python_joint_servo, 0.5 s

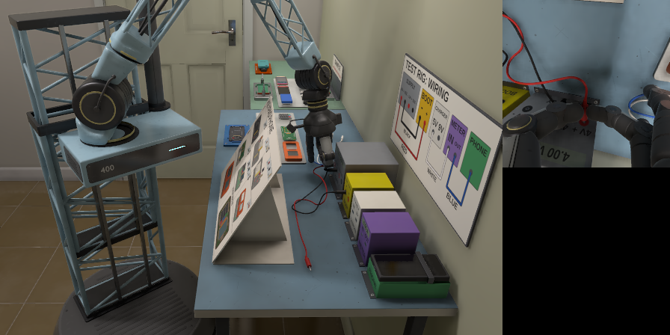R joints -57 33 9 115 -37 28 -51, 391 544 50, 26 5 -97, -82 55 -19, 3, tips 0 -16 159, 30 95 176, 0 10 161, -30 96 176. Torso joints 492. Base. Camera 1170 -339 683, -70 53 -49, 60 80 1
arm.servo_j([-0.991, 0.569, 0.152, 2.004, -0.644, 0.496, -0.896])
arm.gripper.move(0.003)
arm.move_thumb(0.000, -0.016, 0.159)
arm.move_index(0.030, 0.095, 0.176)
arm.move_middle(0.000, 0.010, 0.161)
arm.move_ring(-0.030, 0.096, 0.176)
torso.move(0.492)
base.move(0.000, 0.000, 0.000)

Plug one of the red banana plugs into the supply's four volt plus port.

arm.servo_j([-0.990, 0.570, 0.152, 2.002, -0.643, 0.497, -0.899])
arm.gripper.move(0.013)
arm.move_thumb(0.000, -0.019, 0.158)
arm.move_index(0.030, 0.124, 0.158)
arm.move_middle(0.000, 0.018, 0.160)
arm.move_ring(-0.030, 0.121, 0.160)
